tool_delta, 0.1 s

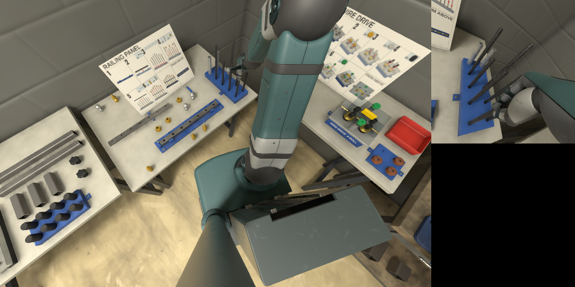R 121 628 610, 0 100 0, 1 0 100, 0, tips 15 38 124, 24 48 125, 6 58 125. Base. Camera 814, 0 93 36, 100 0 0

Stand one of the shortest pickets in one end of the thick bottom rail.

R504498477500500499499t501509497i499498499m500493497 B500500500
